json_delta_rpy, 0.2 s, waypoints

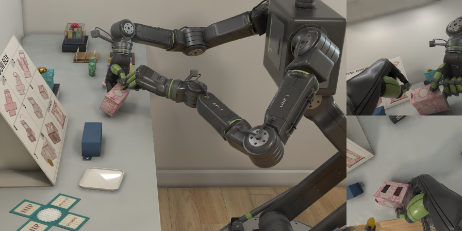R 585 -22 881, -26 88 -40, 43 -27 -86, 32, tips 15 20 124, 15 89 125, 6 45 63, -10 43 56, -22 42 51. L 563 60 939, 74 -45 -51, -58 -3 -82, 0, tips 17 -43 124, 16 -53 125, 6 -45 63, -10 -43 56, -22 -42 51. Base. Camera 570 1713 1576, -8 -91 -41, -100 8 4

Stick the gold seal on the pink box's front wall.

{"right": {"position": {"x": 2.3, "y": -1.2, "z": -1.2}, "rotation": {"roll": 1.1, "pitch": 4.2, "yaw": -1.7}, "grip": 0.17, "thumb": {"thumb_x": 0.5, "thumb_y": 9.5, "thumb_z": -1.6}, "index": {"index_x": 0.2, "index_y": -10.3, "index_z": 0.5}, "middle": {"middle_x": 0.0, "middle_y": -1.0, "middle_z": 1.2}, "ring": {"ring_x": -0.1, "ring_y": 0.2, "ring_z": -0.1}, "little": {"little_x": 0.6, "little_y": -0.8, "little_z": 1.5}}, "left": {"position": {"x": -2.6, "y": -12.2, "z": -3.6}, "rotation": {"roll": -1.5, "pitch": -0.1, "yaw": -1.8}, "thumb": {"thumb_x": 3.1, "thumb_y": -11.3, "thumb_z": -4.3}, "index": {"index_x": 1.0, "index_y": 9.3, "index_z": -3.6}, "middle": {"middle_x": 0.0, "middle_y": 0.0, "middle_z": -0.1}, "ring": {"ring_x": -0.2, "ring_y": 0.4, "ring_z": 0.2}, "little": {"little_x": 1.0, "little_y": 1.7, "little_z": 1.6}}, "base": {"forward": -0.6, "left": 0.6, "turn_left": 0.0}}
